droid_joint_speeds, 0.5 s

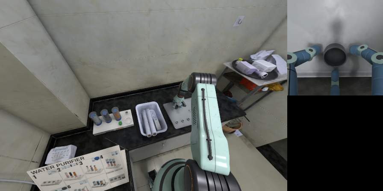R joints 28 63 74 5 39 -92, 516 -290 32, 0 1 -100, 50 86 1, 66, tips 0 -41 147, 35 20 147, -36 21 147. Torso joints 306. Base. Head -16 48. Camera 46 189 827, 65 -18 -74, -27 -96 0

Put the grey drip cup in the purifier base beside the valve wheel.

[0.00, 0.02, -0.01, 0.00, 0.00, 0.00, 0.58, 0.000, 0.002, 0.000, -0.004, -0.003, 0.000, 0.005, -0.003, 0.000, 0.000, 0.000, 0.000, 0.000, 0.00, 0.00]
